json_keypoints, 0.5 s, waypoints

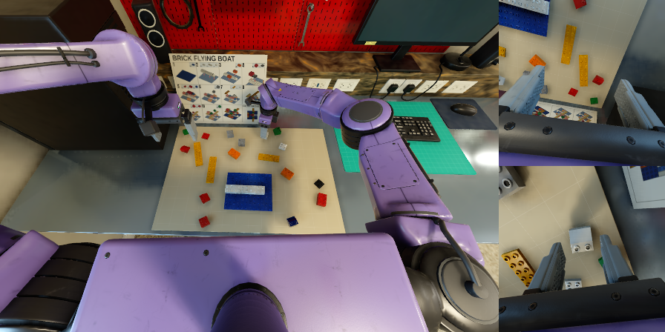R 617 -87 60, 0 0 -100, 95 -32 0, 47. L 411 200 300, 0 0 -100, 0 100 0, 94. Base. Head -1 63. Camera 113 -1 684, 45 -1 -89, -2 -100 0
{"right": {"points": [617.3, -87.1, 179.7, 585.1, -76.0, 59.7, 649.0, -97.7, 59.6]}, "left": {"points": [411.2, 200.1, 420.1, 411.1, 257.1, 300.1, 411.0, 143.1, 300.1]}, "base": [0.0, 0.0, 0.000], "head": [-0.022, 1.102]}

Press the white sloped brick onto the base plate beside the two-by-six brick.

{"right": {"points": [617.1, -86.7, 166.5, 584.8, -75.0, 46.7, 648.4, -97.8, 46.3]}, "left": {"points": [411.1, 200.0, 420.1, 410.9, 257.0, 300.1, 410.9, 143.0, 300.1]}, "head": [-0.022, 1.100]}
